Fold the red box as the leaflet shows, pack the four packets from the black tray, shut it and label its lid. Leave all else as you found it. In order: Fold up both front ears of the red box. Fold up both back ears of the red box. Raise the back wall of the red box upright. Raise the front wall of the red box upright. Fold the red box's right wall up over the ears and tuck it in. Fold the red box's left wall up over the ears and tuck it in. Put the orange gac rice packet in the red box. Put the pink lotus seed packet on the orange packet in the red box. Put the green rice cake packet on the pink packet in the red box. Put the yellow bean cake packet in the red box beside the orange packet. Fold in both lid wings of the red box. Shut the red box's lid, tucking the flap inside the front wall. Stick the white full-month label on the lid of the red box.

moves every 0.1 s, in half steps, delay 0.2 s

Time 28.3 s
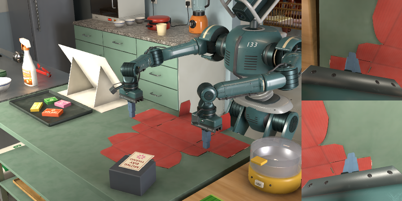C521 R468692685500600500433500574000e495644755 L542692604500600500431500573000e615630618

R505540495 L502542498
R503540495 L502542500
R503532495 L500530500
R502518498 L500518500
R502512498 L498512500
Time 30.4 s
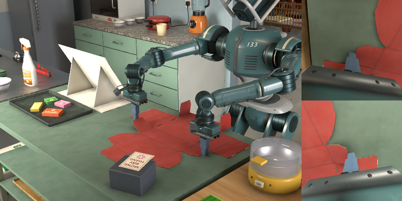C521 R473691680499600501433498574000e496644751 L541701606501600499431502572000e613634619

R555496442495498497500
R555512442495500495500
R550514447493500493500
R546524451490500490500
R538538461490500490500
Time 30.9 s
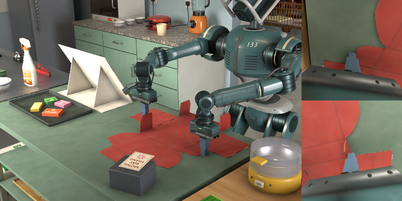C521 R486688666502600498433503574000e500642739 L541701606501600499431501573000e613634619

R527544471490500492500
R519542478493500493500
R510534488495500495500
R503522495 L491506508
R500512498 L490504510
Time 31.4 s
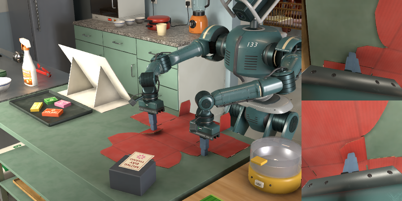C521 R493698658509599491433513573000e503648736 L541701606501600499431501573000e613634619

L488500512
L484492515
L483480517
Re502502498 L485468517e494478503
L481460520
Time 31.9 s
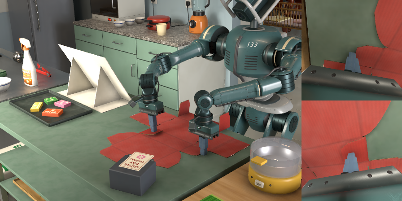C521 R492698658508599490433513574000e503648737 L540699607502600498431502572000e612633620

L476458525
R506512497 L467462534
L459468544
L449484554505502503500
L442502561
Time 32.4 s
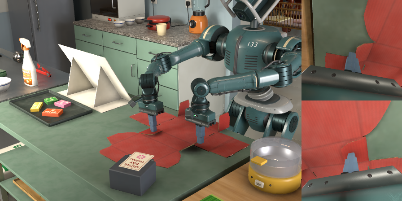C521 R492698658508599490434512574000e503648737 L536687611501600498431502572000e609627622

L447512554507500505500
L452516549508500509500
L457532544510500510500
L462542537510500510500
L472544525510500508500
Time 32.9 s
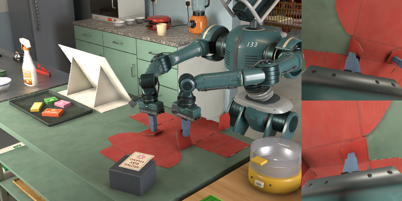C521 R492698658509599490433513573000e503648737 L523690625497600503432495573000e600629627

L481540518507500507500
R502512500 L491530508
L496518503
hold
hold
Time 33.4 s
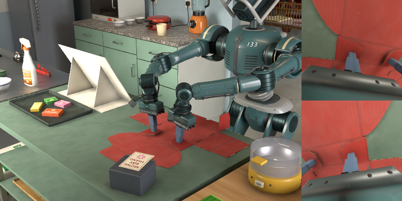C521 R492698658509599490433513573000e503648737 L518698631491599510432487572000e597635629

R502506502 L502504498
R503500506498500500500 L503494493500500498500
R515488514494500501500 L512472486493500493500
R528478521490500504500 L522452476488496488500
R545476527487498506500 L536452463488488488500
R560480528483498507500e479518556 L546460451490478490500
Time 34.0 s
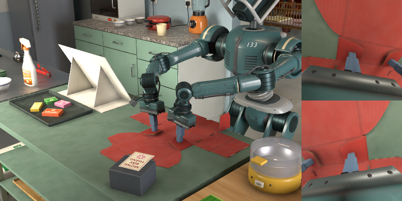C521 R494697659508599488433514573000e501648740 L519696629493599508432489572000e597634629

R571486522481500509500 L553474446495468493500
R576490515481500509500 L551484446497460496510
R578494505482498511500 L539496459500454498506
R582498496482498513500 L524500473500450500514
R586502491482498513500 L512504486500446500500
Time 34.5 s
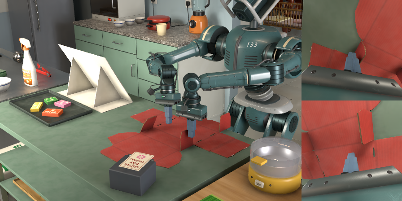C521 R510692665500596473431520570000e497652753 L531687617500600500416500555004e605627624

R585502489482498511500 L507506493500446500528e502494498
R583502489482498511500 L503508495500446500500
R579506490484498513500 L501506496500446500525
R569514490486500513500 L502508498500448500500
R555520488488500510500 L498508500500450500522
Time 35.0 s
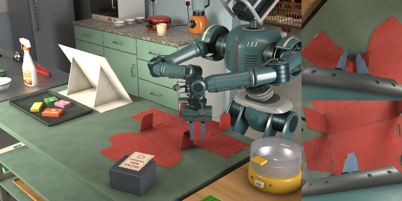C521 R535692662487588455427522565000e501656746 L534688612500600500400500503037e608626622

R537526493 L493508505500452500500
R520528499496500503500e513524494 L489506508500454500521
R509528503 L490506510500456500500
R503524504 L490506510500456500522
R503524504 L488508512500460500500
